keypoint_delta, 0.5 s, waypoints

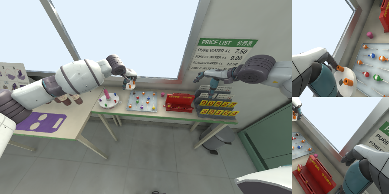R 360 414 456, -3 99 10, -30 -10 95, 119, tips 21 -14 152, 30 130 154, 6 130 154. L -128 490 585, -24 96 14, -61 -3 -79, 61, tips 21 -2 153, 22 -112 155, 9 -55 79. Base. Camera 678, 0 74 68, 100 0 0

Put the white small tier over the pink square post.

R500500500500500500500500500t500500500i500500500m500500500 L343482487525503490473499484t501476500i502524500 B500500500
